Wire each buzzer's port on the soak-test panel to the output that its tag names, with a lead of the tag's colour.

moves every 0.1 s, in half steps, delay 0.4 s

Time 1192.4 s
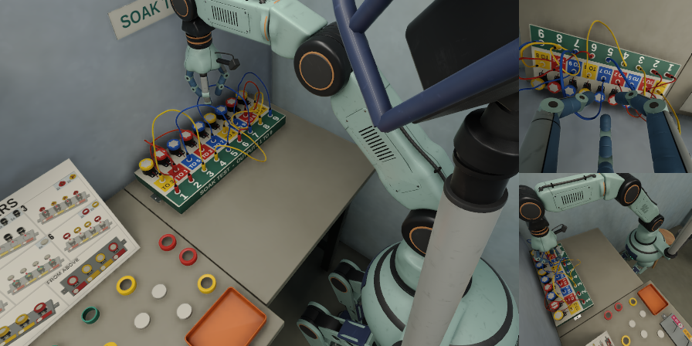C549 R461643436500600500417500444036t500473647i521512646m477513647e528584381

R500488500
R501488498
R501488498
R500488500
R502490501
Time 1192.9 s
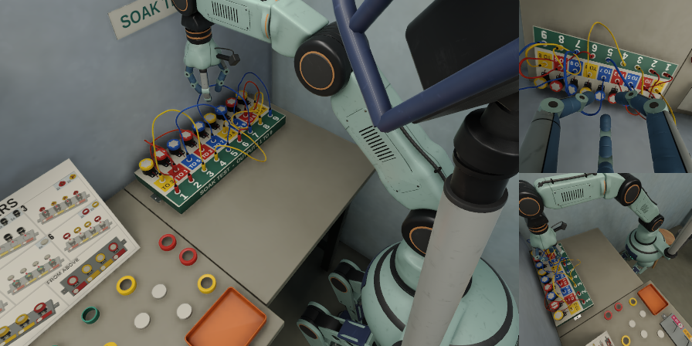C549 R461640436500600500417500444036t500473647i521512646m477513647e528584380

R502490501
R501488498
R501490498
R500490500
R502488501
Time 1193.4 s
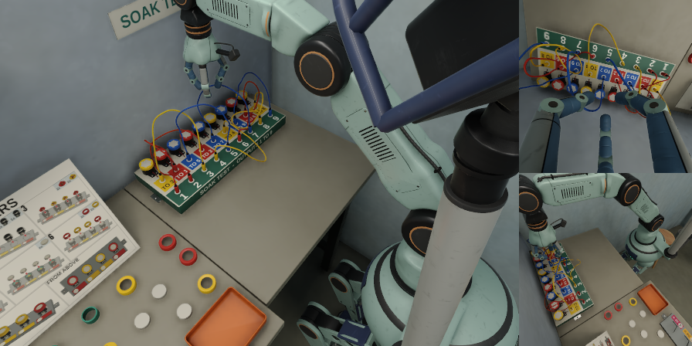C549 R462637436500600500417500444036t500473647i521512646m477513647e528584381

R502488501
R501488498
R501490498
hold
hold
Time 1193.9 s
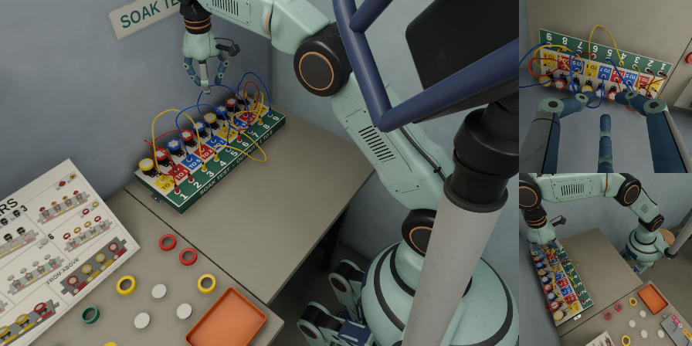C549 R462633436500600500417500444036t500473647i521512646m477513647e528584381

hold
R508496494t500489500i512507500m490506500
R518492485t500477500i522513500m480512500
R535486472t500467500i531518500m471517500
R551484463t500461500i534520500m467519500
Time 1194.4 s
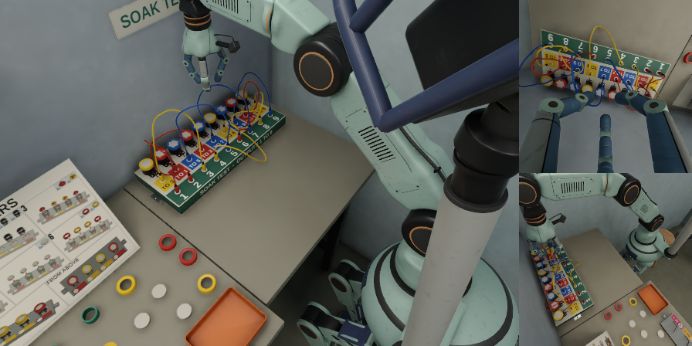C549 R462632436500600500417500444036t500473647i521512646m477513647e528584381

R563482452t500466499i529517500m471516500
R569484446t500478499i521512499m478512499
R573488442
R572494444t500496500
R570500444m499501500
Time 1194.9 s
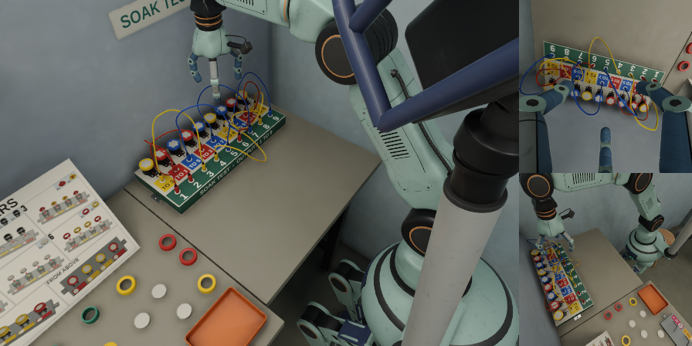C549 R471629429500600500417500444113t500434648i555532648m445532648e536574374

R568504443
R568506443t500501500
R570508444
R570508444
R568508445
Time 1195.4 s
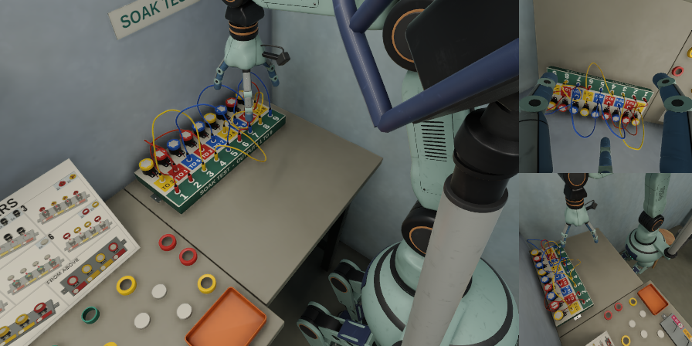C549 R490627413500600501417500444142t500417647i571541647m428541647e555558358

R562508447
R556508454
R541506467
R524502481
R510500491
